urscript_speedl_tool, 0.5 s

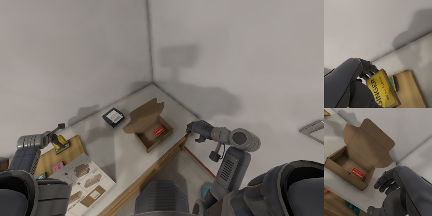R 161 522 244, -11 99 13, -66 -17 73, 39, tips 15 20 125, 21 73 126, 4 74 126, -13 74 122, -27 76 109. L -629 639 263, -4 100 4, 81 6 -58, 80, tips 15 2 125, 21 -94 126, 4 -93 125, -12 -93 122, -27 -88 109. Base. Camera 775, 0 77 64, 100 0 0

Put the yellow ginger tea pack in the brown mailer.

speedl(in_tool([0.000, 0.000, 0.000, 0.00, 0.00, 0.00]), a=5) # right
rq_move(153) # right
set_thumb([0.000, 0.000, 0.000]) # right
set_index([0.000, 0.000, 0.000]) # right
set_middle([0.000, 0.000, 0.000]) # right
set_ring([0.000, 0.000, 0.000]) # right
set_little([0.000, 0.000, 0.000]) # right
speedl(in_tool([0.217, 0.081, -0.036, 0.06, 0.01, 0.08]), a=5) # left
rq_move(81) # left
set_thumb([0.000, 0.000, 0.000]) # left
set_index([0.000, 0.000, 0.000]) # left
set_middle([0.000, 0.000, 0.000]) # left
set_ring([0.000, 0.000, 0.000]) # left
set_little([0.000, 0.000, 0.000]) # left
set_base([0.000, 0.000, 0.000])
